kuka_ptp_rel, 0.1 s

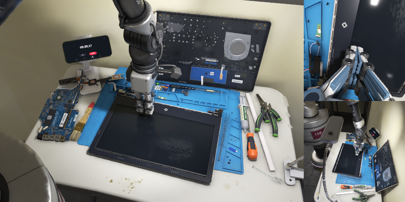R joints -22 60 96 1 24 72, 484 184 42, -1 0 -100, -77 -63 1, 0. Torso joints 94. Camera 177 -299 688, 38 56 -74, 82 -57 0

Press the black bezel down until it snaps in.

PTP_REL {A1 1.14, A2 1.42, A3 -3.31, A4 -0.04, A5 1.88, A6 -1.10}
GRIP(0.4)
